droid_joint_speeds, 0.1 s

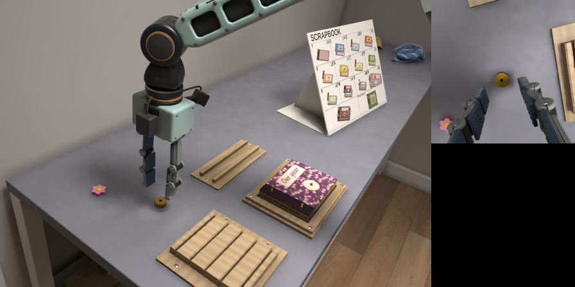R joints -5 51 19 75 -17 57 -64, 610 172 62, 0 0 -100, -100 -2 0, 46. Torso joints 326. Camera 223 599 519, 45 -72 -53, -80 -59 11

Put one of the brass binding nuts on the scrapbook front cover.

[0.00, 0.11, -0.02, -0.01, -0.02, -0.09, -0.01, 0.66, -0.001]
